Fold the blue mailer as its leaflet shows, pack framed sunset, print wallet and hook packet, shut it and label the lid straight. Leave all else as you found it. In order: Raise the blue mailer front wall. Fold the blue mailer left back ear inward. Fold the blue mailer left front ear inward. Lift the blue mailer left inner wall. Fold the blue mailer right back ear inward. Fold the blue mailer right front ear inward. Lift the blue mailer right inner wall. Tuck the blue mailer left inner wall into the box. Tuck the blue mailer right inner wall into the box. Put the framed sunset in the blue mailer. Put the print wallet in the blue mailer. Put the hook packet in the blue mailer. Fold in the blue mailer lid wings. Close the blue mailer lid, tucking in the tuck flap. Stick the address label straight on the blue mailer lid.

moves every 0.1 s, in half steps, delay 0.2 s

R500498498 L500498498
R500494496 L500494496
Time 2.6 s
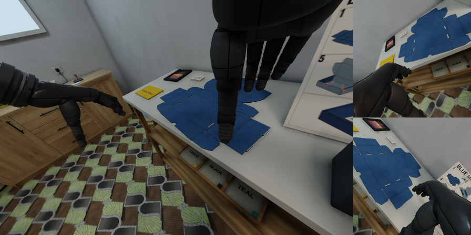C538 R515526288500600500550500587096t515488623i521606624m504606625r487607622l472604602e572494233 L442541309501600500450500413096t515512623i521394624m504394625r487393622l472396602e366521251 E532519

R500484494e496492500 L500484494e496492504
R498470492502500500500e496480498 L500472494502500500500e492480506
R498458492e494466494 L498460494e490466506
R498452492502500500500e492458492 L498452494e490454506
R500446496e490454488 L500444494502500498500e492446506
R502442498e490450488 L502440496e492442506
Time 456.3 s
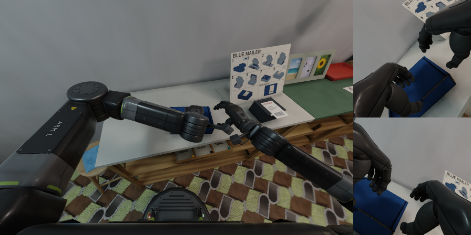C551 R547607340469579553488441580060t515509624i521584625m504585625r488588622l472603603e624592244 L521610334504598522481522404046t515484624i521422625m504423626r488422622l473420609e436561316 E500548

R478500497544504490500t500504500i500495500m500495500r500495500
R480500499540504490500t500503500i500495500m500495500r500495500
R486500499526504495500t500503500i500495500m500495500r500495500
R494498498512502497500t500503500i500495500m499495500r500495500
Rt500503500i500495500m499495500r500495500
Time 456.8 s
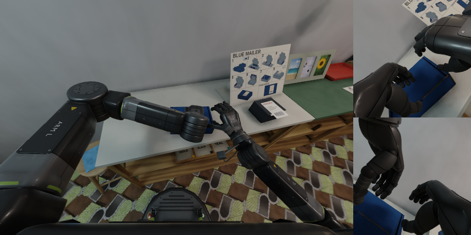C551 R542606341475557578485418555047t515514624i521576625m505577625r488581622l472603603e607614230 L521610334504598522481522404046t515484624i521422625m504423626r488422622l473420609e437561316 E500548

Rt500503500i500495500m500495500r500495500
Rt500503500i500495500m500495500r500495500
Rt500503500i500495500m500495500r500494500
Rt500503500i500495500m500495500r500494500 B500497500
R498498500t500504500i500495500m500495500r500494500 B499490500
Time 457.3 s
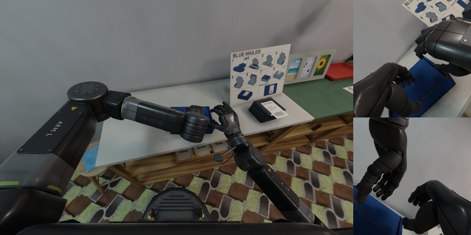C551 R542606341476553582485415551034t515519624i521568625m504569625r488573622l472603603e603617227 L521610334504598522481522404046t515484624i521422625m504423626r488422622l473420609e437561316 E500548

Ri500495500m500495500r500494500 B498480500
Rt500504500i500495500m500495500r500494500 B497471500
Rt500504500i500495500m500495500r500494500 B496463500
Rt500504500i500494500m500495500r500494500 B495455500
Rt500504500i500494500m500494500r500494500 B495449500
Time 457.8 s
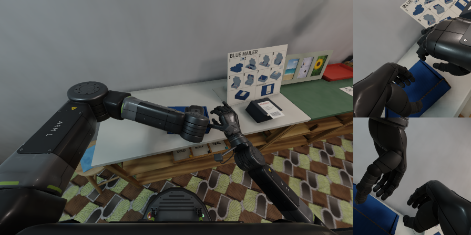C551 R542606341476553582485415551022t515524624i521560626m504561625r488563622l472603603e604617227 L522610334505598522481522404046t515484624i521422625m504423626r488422622l473420609e438561316 E500548

Rt500504500i500494500m500494500r500494500 B495444500
Rt500504500m500494500r500494500 B494440500
Rt500504500r500495499 B494437500
Rt500504500 B494435500
Rt500504500 B494434500
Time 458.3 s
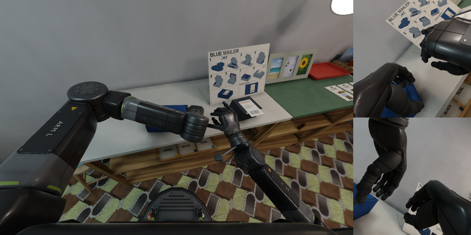C551 R542606341476553581485415551007t515530624i521552626m504552626r488554622l472603603e603617227 L521610334504598522481522404046t515484624i521422625m504423626r488422622l473420609e437561316 E500548

Rt499505500 B493437500
Rt499505500 B493438500
Rt500505500 B494441500
Rt500505500 B495447499
Rt500505500 B496454499
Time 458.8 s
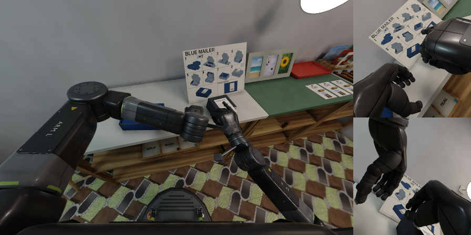C551 R542606341476553581485415551000t515536625i521551626m504550626r488551621l472603603e603617228 L521610334504598522481522404046t515484624i521422625m504423626r488422622l473420609e437561316 E500548

Rt500503499i500498499m500500499 B496460500
Rt501509497i500494498m500498499 B497467500
Rt502516493i499490496m501496498l500499500 B497475500
Rt501509497i499494498m500498499 B498484500
Rt501502499i499497499m500500499l500499501
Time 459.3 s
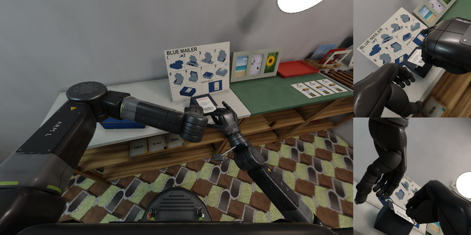C551 R541606341476553581485415551000t515541624i521551626m504550625r488551621l472603603e602617228 L520610334504598522481522404046t515484624i521422625m504423626r488422622l473420609e435561316 E500548

Ri500497499m500500499l499498501
Ri500497499m500499500l499499500
Rm500500501l500501499
Rl500504498
Rl501488505
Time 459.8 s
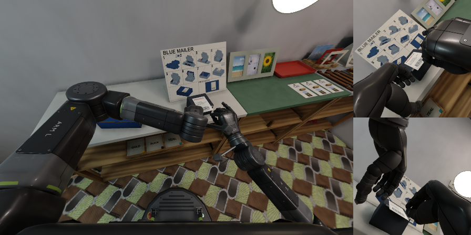C551 R542606341476553582485415551000t515541624i521551626m504550624r488551621l472599605e603617228 L521610334504598522481522404046t515484624i521422625m504423626r488422622l473420609e436561316 E500548

Rt500503499m500499499l500491504
Rl500504498
Rl500496501
hold
Rl500499501
